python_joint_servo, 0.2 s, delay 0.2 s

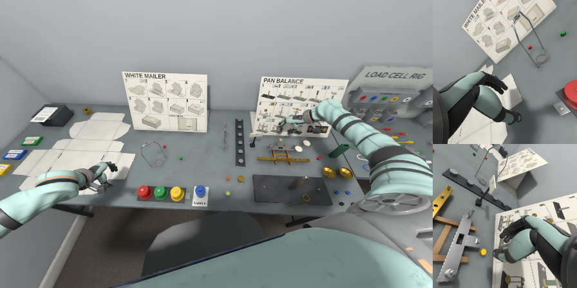R joints 26 64 -26 60 124 -68 -48, 478 -490 84, 0 1 -100, 73 69 1, 25, tips 13 21 104, 18 58 106, 3 59 105. L joints 19 74 -43 120 47 -58 72, 410 315 103, 0 0 -100, -100 10 0, 53, tips 12 -6 105, 18 -72 105, 3 -72 105. Torso joints 316. Base. Head -14 52. Camera 94 -19 655, 56 -15 -82, -24 -97 1
right.servo_j([0.453, 1.112, -0.455, 1.049, 2.173, -1.178, -0.846])
right.gripper.move(0.025)
right.move_thumb(0.013, 0.021, 0.104)
right.move_index(0.018, 0.058, 0.106)
right.move_middle(0.003, 0.059, 0.105)
left.servo_j([0.334, 1.298, -0.748, 2.092, 0.824, -1.013, 1.256])
left.gripper.move(0.053)
left.move_thumb(0.012, -0.006, 0.105)
left.move_index(0.018, -0.072, 0.105)
left.move_middle(0.003, -0.072, 0.105)
torso.move(0.316)
base.move(0.000, 0.000, 0.000)
head.move(-0.247, 0.901)

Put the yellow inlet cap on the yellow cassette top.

right.servo_j([0.467, 1.018, -0.449, 0.907, 2.146, -1.167, -0.963])
right.move_thumb(0.012, 0.021, 0.104)
right.move_index(0.017, 0.059, 0.106)
right.move_middle(0.003, 0.058, 0.105)
left.servo_j([0.334, 1.298, -0.748, 2.093, 0.823, -1.013, 1.257])
left.move_index(0.018, -0.072, 0.106)
left.move_middle(0.003, -0.073, 0.105)
head.move(-0.244, 0.901)
